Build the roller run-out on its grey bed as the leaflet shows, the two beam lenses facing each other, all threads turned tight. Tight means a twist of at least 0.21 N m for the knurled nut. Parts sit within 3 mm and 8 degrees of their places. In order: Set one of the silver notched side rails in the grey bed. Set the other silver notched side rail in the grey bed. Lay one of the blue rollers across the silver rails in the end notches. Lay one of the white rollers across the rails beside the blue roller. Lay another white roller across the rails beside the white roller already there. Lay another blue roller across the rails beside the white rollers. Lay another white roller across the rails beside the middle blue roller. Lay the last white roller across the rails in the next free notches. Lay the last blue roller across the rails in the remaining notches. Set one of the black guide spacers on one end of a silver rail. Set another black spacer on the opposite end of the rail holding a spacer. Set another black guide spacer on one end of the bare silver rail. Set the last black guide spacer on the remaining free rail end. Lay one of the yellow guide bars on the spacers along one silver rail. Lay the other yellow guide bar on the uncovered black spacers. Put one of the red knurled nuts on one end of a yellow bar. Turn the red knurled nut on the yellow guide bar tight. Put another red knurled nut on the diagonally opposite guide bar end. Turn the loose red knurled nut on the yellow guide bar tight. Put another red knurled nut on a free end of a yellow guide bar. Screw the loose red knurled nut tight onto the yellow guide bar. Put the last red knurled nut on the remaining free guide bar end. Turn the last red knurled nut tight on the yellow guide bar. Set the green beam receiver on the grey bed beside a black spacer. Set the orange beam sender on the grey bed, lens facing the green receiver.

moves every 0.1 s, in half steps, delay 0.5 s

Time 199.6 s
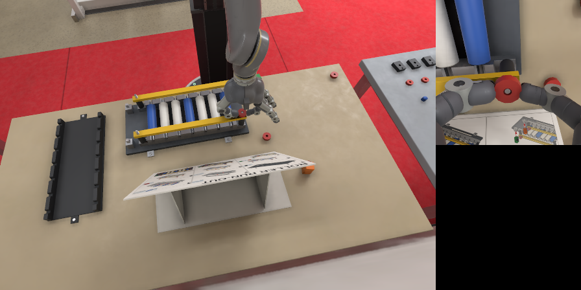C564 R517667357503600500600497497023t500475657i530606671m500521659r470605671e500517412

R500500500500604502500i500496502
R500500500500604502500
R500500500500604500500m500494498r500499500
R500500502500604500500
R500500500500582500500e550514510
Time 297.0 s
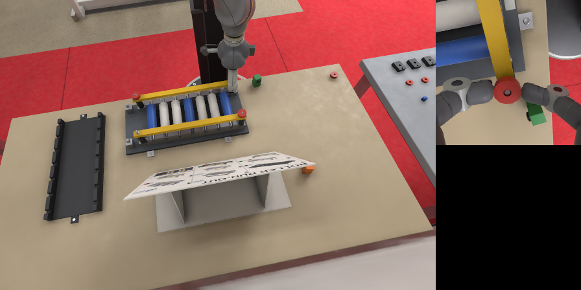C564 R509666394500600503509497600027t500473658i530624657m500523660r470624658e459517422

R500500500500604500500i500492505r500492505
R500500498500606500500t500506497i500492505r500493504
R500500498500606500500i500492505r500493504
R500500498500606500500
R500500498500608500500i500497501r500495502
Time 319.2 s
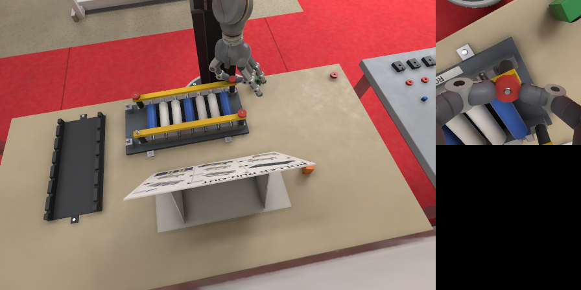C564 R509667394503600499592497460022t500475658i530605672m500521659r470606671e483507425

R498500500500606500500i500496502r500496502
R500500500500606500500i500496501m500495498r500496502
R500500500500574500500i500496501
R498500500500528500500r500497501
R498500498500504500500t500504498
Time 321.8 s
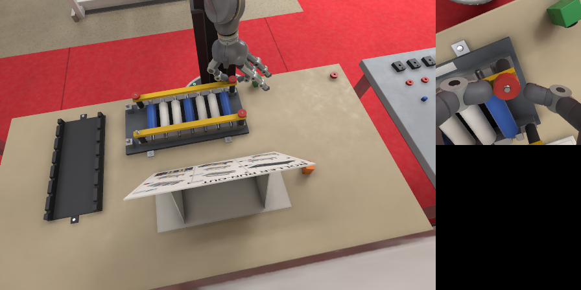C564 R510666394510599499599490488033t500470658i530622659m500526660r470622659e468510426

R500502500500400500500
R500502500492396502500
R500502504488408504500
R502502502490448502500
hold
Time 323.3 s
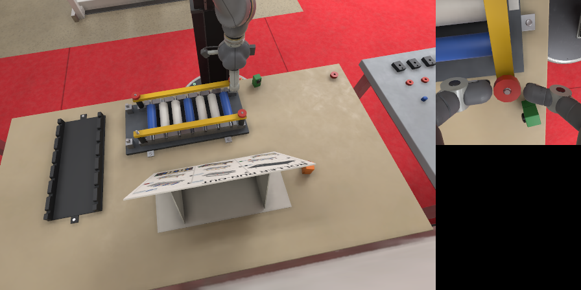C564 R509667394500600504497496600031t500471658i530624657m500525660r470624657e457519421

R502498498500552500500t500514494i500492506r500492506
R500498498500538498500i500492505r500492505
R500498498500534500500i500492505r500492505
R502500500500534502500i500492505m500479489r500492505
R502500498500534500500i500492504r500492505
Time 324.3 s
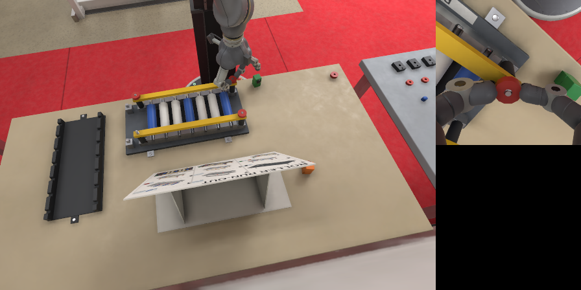C564 R509667394502600502570497571022t500476657i530605672m500521659r470606671e472511423

R502500498500534500500
R500498498500550500500
R500500498500580500500
R500500496500588500500
R500498496500566500500
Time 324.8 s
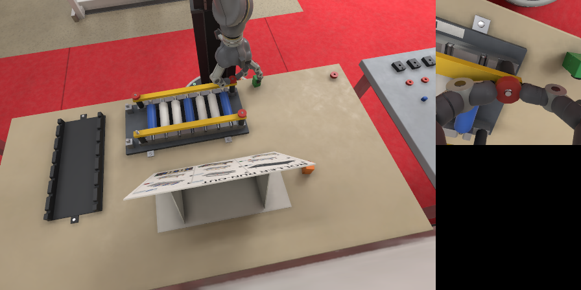C564 R509667394503600501590497543022t500476657i530596676m500521659r470596675e475510423

R500500496500546500500
R500500496500538500500
R500498496500536500500
R500498496500536500500
R500500496502552500500
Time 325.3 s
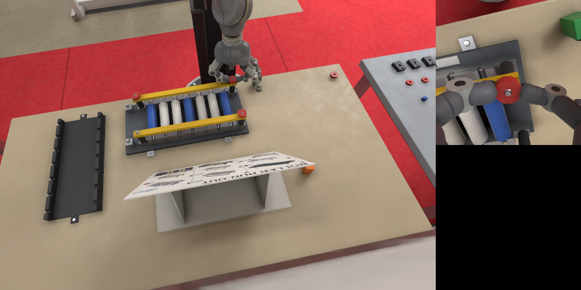C564 R509667394503600499599497485022t500476657i530595676m500521659r470594676e482507425

R498500496502582500500
R500500500498474500500
R500500500498434500500
hold
hold
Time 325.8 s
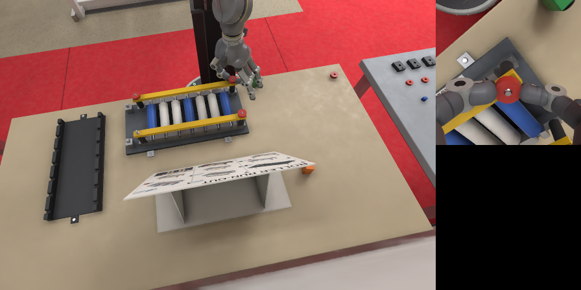C564 R509667394503600498586497449022t500476657i530595676m500521659r470594676e487506425

hold
R500498500500496500500t500507497m500489495
R500498500500494500500t500500499m500499500
Rt500498500m500501500
R500498500500492500500t500497500m500502500
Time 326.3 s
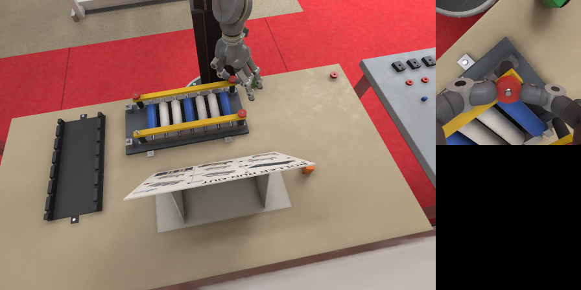C564 R509667394503600498585497448021t500476657i530595676m500521659r470594676e487506426

R500498500500456496500t500497500m500503499
R500496502498418492500t500497500i500502499r500502499
R498496500498406490500i500504498m500502500r500504498
R500498500500408492500
R502500500502406494500i500513493m500501501r500514493
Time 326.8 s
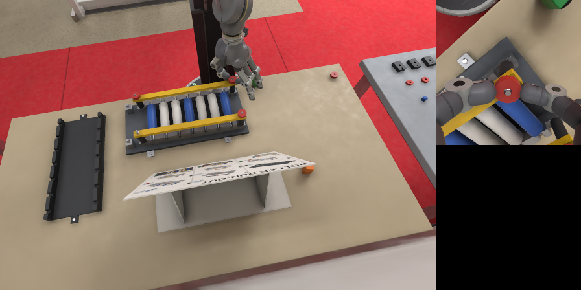C564 R509667394503600498586497450024t500475657i530595676m500522660r470594676e487506426

R502500502502402498500i500519488m500502501r500519490
R500500502500398500500i500519488r500516491
R500500502500396500500i500515490r500514490
R500500500500394500500r500510492
R498502500492394502500i500505496
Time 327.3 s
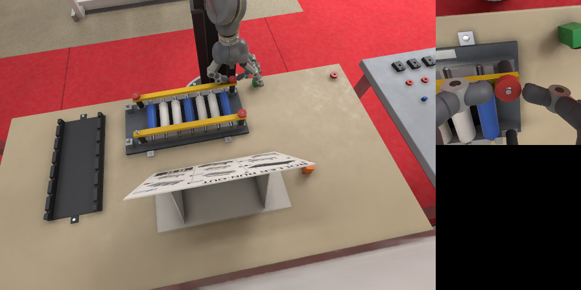C564 R509666394509600501598491516031t500471657i530598675m500525659r470597675e471509425

R500504502488404504500r500504497
R502502502492442502500
Rr500501499
hold
Rr500502498
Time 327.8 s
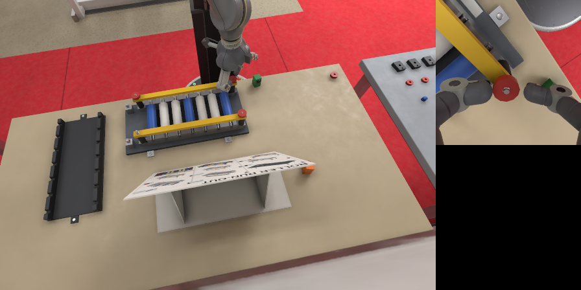C564 R509666394504599510541490591033t500471657i530622659m500527660r470621661e461516422

Rt500505500i500500499m500495500
R500500500498506500500t500504500m500496500
R500502500496510500500t500504499i500499501m500494498r500500499
R500502500496510502500t500508497i500498501m500487494r500497502
R500502500498518502500t500512494i500495504m500482490r500494505
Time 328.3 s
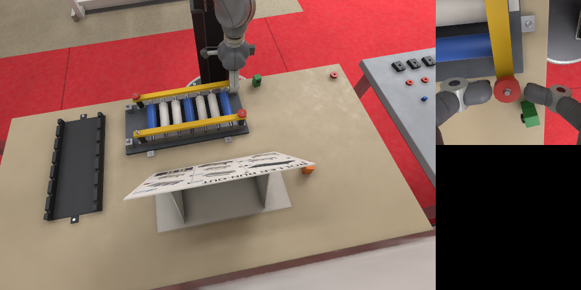C564 R509667394500600505496495600033t500471657i530624657m500527660r470623659e462516422

R500500500500556500500i500492506r500494505e544478506
R500500500500588498500t500512494i500492506m500481490r500495504e558472508
R500500500500578500500i500492506r500496503
R500498500500552500500t500514494i500492505m500479490r500496503
R500500498500538500500t500513495i500492505m500482492
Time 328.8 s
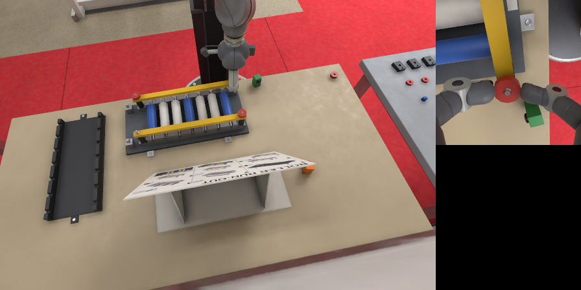C564 R509667394500600502501498600024t500474657i530621661m500522659r470619662e464515422

R500500500500536500500t500510496i500494504m500485493r500497502
R500500500500536500500t500511495i500494503m500482491
R500500500500494500500t500512495i500496502m500481491
Ri500498501
Ri500497501
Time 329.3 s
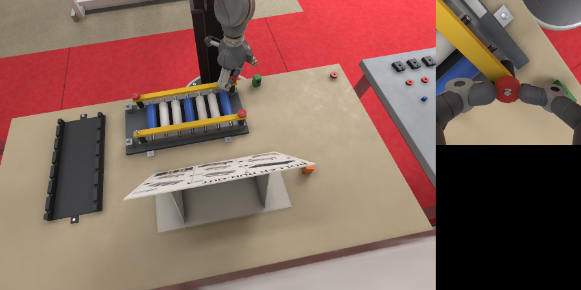C564 R509667394501600502556498583021t500476656i530609669m500520658r470610669e473510423

hold
hold
R500502500t500509496i500499501m500485493
Rt500503499i500501500m500495498
Rt500499500m500501500
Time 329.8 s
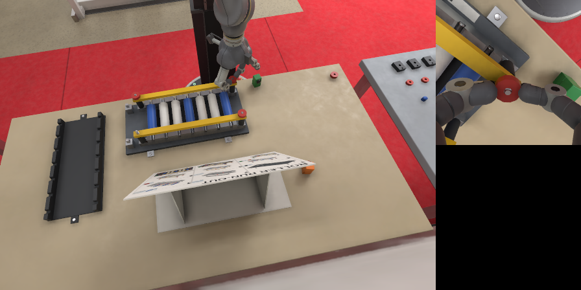C564 R509667394501600502565498576021t500476657i530601674m500521659r470607671e474510423

R500500500t500498500m500502500
R500498500t500497500m500502500
R502492500t500496500m500503500
R512476502500502500500t500492500i500513492m500507500r500508494
R528464507500506500500t500494501i500516490r500513490
R561476516500512500500i500516490m500504501r500513490
R595494520500518500500i500514489r500510492
R617506523502520498500i500510492r500506495
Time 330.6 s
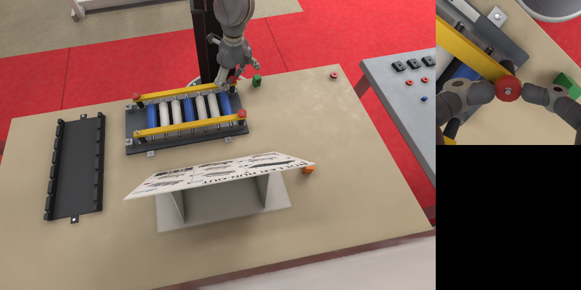C564 R509666394501600502565498576027t500473657i530599675m500524659r470607671e474510423

R625510527502522498500i500505496
R625514529500522498500i500505496r500502498
R627514529500520498500i500504496
R627514527500522498500
R625512527500522498500i500503497r500502498
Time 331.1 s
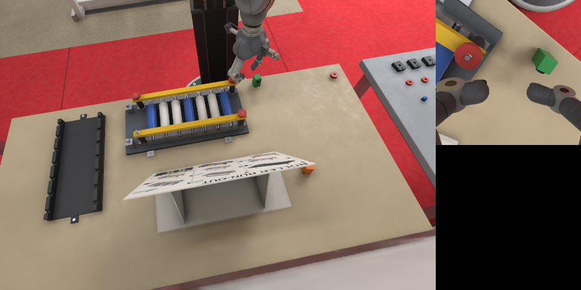C564 R526661397502600501573498569040t500467658i530619662m500530660r470622660e482506426

R623512529500522498500i500503497r500503497
R625512529500522496500
R625514527500520496500
R625514527500520498500e578540499
R623514527500520498500i500503497e578542501
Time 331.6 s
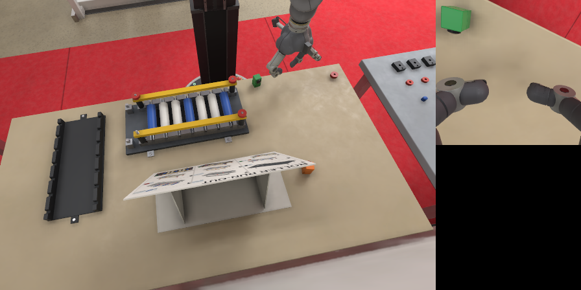C564 R561665405503600501586497551040t500467658i530621660m500530660r470622659e507511420

R613518526500520498500
R585526519500516496500
R554532512500512496500i500503497
R524522505
Ri500503497
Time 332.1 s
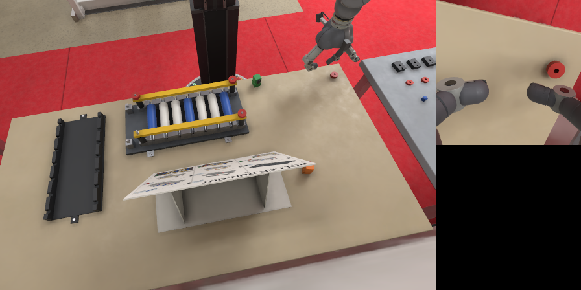C564 R596669413504600501595496532040t500467658i530621661m500530660r470622659e531520419

R498498498i500506495
R498498498500500500500
Ri500505496
Ri500503497
R498502500500502500500
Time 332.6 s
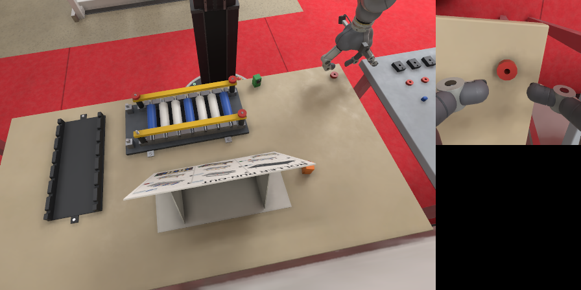C564 R613675417505600501598495521040t500467658i530618663m500530660r470622659e547530420

R500516500500512498500
R502532502500522498500
R502542502500518500500
R500546500500508500500
R500540500
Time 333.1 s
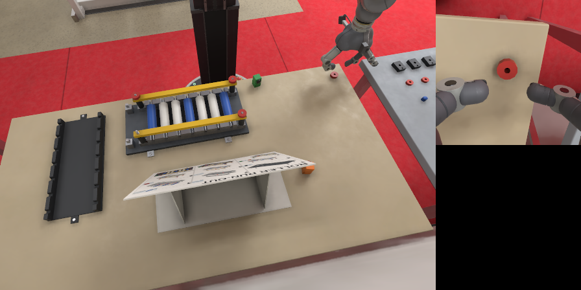C564 R613675417505600501598495521040t500467658i530624658m500530660r470622659e547530420

R500532500
R500518500
hold
hold
R500502500t500509500m500491500r500503497
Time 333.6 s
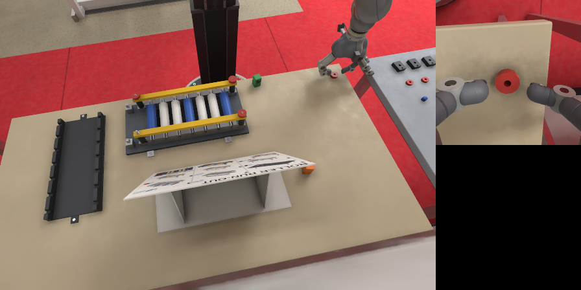C564 R613685417505600501599495509040t500467658i530625657m500530660r470622659e551535420

Rt500502500m500497499r500502498
R500504500t500506498i500495504m500491496r500500499
Rt500511496i500493506m500484492r500497502
R500504500t500514494i500493506m500479489r500494504
Rt500512495i500492506m500483492r500494504
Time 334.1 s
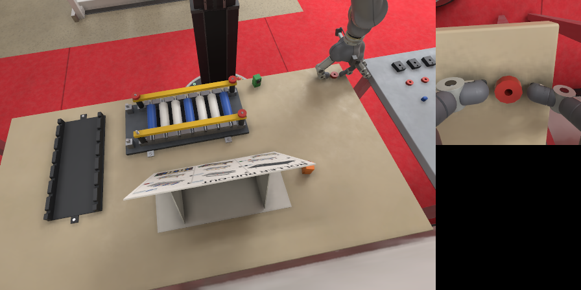C564 R613688417506600501599494509039t500467658i530625657m500530660r470622659e553538420

Rt500513495i500492506m500482492r500496503
R502500500500502500500i500492505m500481492
Rt500513495i500492505m500480491r500501499
R500498500i500492505r500501499
R500496500t500512495i500492505m500482491
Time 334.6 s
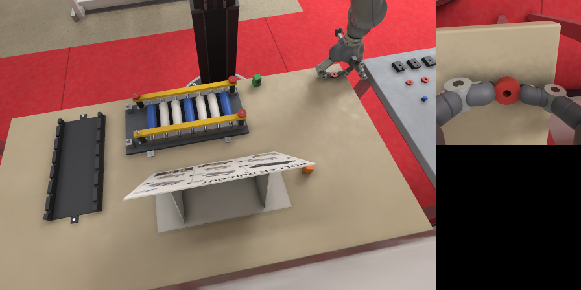C564 R613689417506600501599494509022t500475656i530618663m500520657r470612667e554538420

R500488500t500511496i500492505m500482492
R494460498t500510496i500492504m500483492
R482432491500504500500m500484492r500504497
R455420472500506500500t500509496m500485493
R430424453500506500500i500497501
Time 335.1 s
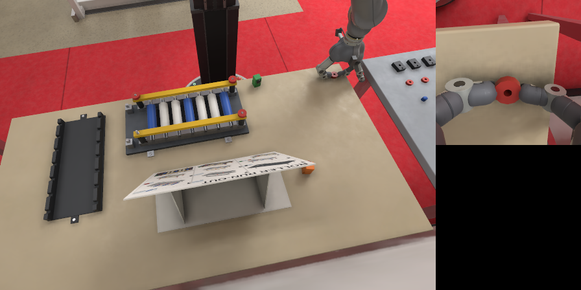C564 R613689417505600500600495508021t500476656i530606671m500521658r470605672e554538420

R408442440502508500500
R396460436502508500500m500486493
R392476434502508502500t500508497
R392484434502508502500
R390488434500508502500
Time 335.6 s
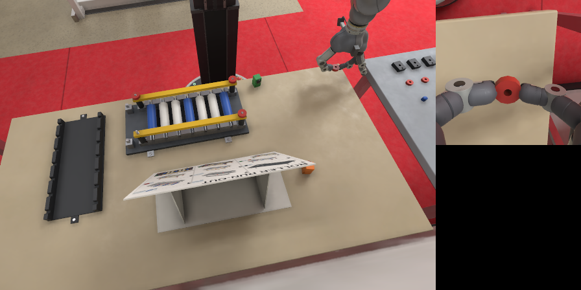C564 R607674413506600500600494505022t500476657i530596676m500521659r470602674e545528421

R388488436500508502500
R388488438500510500500
R386490438500510500500
R386490440500508502500e420496495
R386488444500508502500
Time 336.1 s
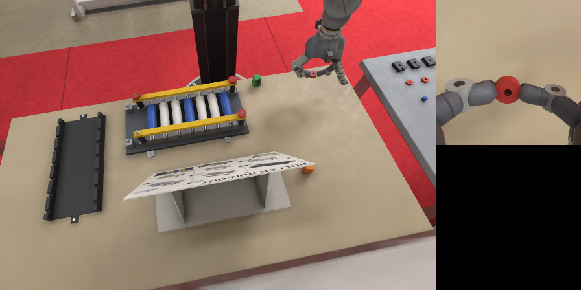C564 R578665395506600500600494498022t500475657i530594676m500521659r470602674e521517417

R386488446500508500500
R384490447500508500500
R382490449500508502500
R382488451500508502500
R382488455500508502500
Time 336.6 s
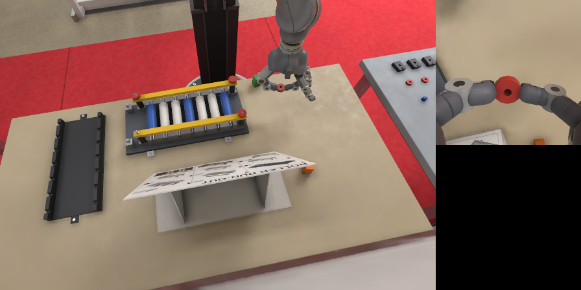C564 R547662378506600500599494490022t500475657i530594676m500521659r470602674e499514416

R382490455500508500500
R380490457500508500500
R377488461500508502500
R379488463500508502500
R379490465500508500500
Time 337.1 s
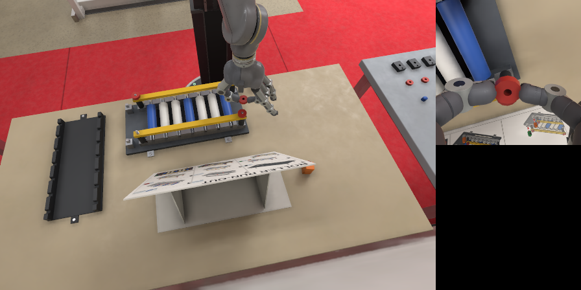C564 R514658364506600499598494482022t500475657i530594676m500521659r470602674e479513418

R377490467500510500500
R375490469500510502500
R377488469498508502500e450526508
R379492469498508502500
R377502471500508500500
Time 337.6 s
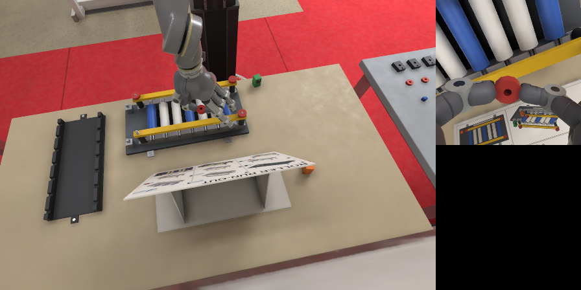C564 R480655352506600499597494475022t500475657i530594676m500521659r470602674e462516421

R387516474500506500500
R421536481500506502500
R454546490500506502500
R484532495
hold
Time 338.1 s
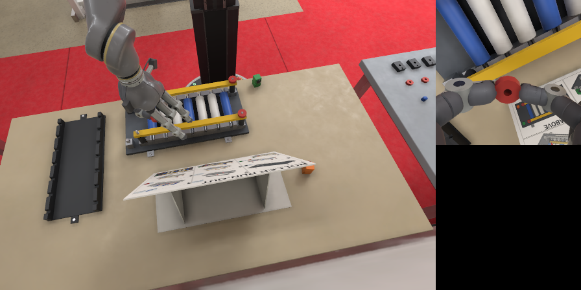C564 R442653343506600499594494466022t500475657i530594676m500521659r470602674e445525423

hold
hold
R502504500
R504510498
R504512498
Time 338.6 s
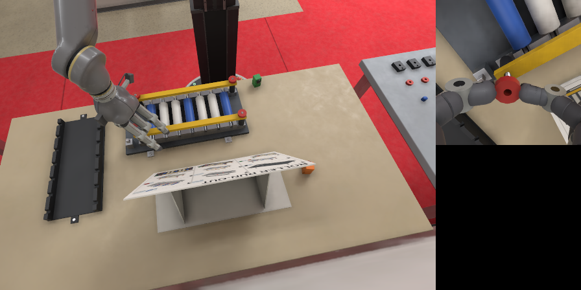C564 R430661340506600499593494463022t500475657i530594676m500521659r470602674e440534420

R502510500
R500510500
R500508500
R500504500
hold
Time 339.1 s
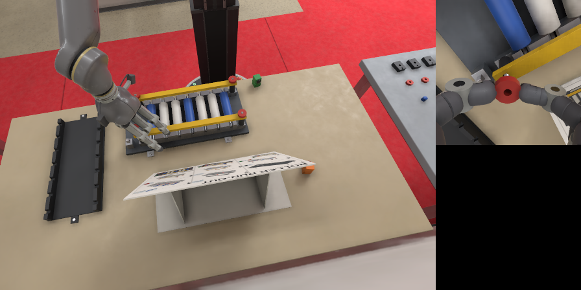C564 R431662340505600498593494463022t500475657i530594676m500521659r470602674e440534419

hold
R500504500t500507497m500489495r500506496
R500506500t500506498m500490496
R500508500m500491496
R500506500498508500500t500505498m500492496
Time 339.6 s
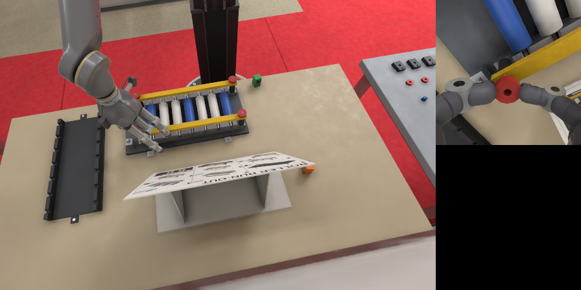C564 R431664340505600499593494463022t500475657i530594676m500521659r470602674e440535419

R500504500498544500500
R500502500500582500500
R498502498502598500500
R498502498500602500500m500491496
R498502498500602500500
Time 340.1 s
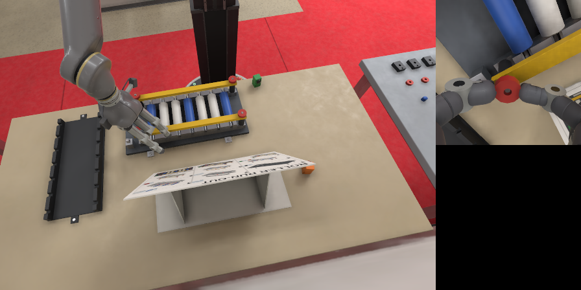C564 R431666340505600498592494462023t500475657i530594676m500521659r470603674e440536418

R498502500500602500500e535488485
R498502500500604500500
R496502500500606500500
R498502500500606500500
R498502500500606500500
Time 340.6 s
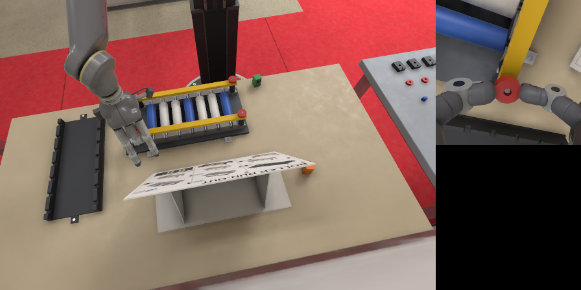C564 R430666340502600495535494407023t500475657i530594676m500521658r470603674e447532416

R498502500500606500500
R498502500500606500500
R498502502500606500500
R498502502500608500500
R498502502500608500500
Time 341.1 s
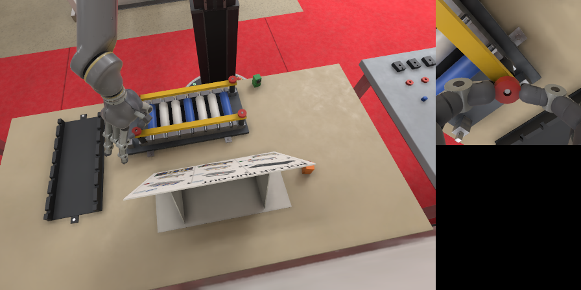C564 R430666340497600495439494421023t500475657i530594676m500521658r470603674e458529411

R498502502500606500500e533518479
R498502502502606500500
R498502502502608498500
R500504502500608500500
R500504502500606500500
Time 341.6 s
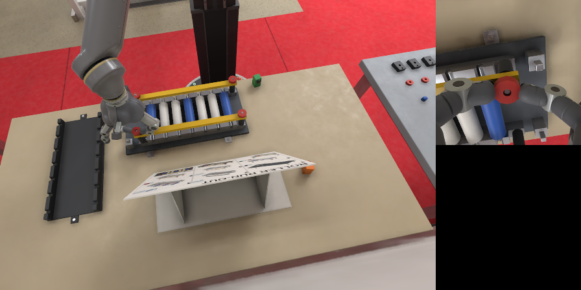C564 R430666341495600500401495512023t500475657i530594676m500521658r470603674e472531404

R500502502500606500500
R500504502502606500500
R500504500502608498500
R500502500500606498500e521522487
R500502500500574500500
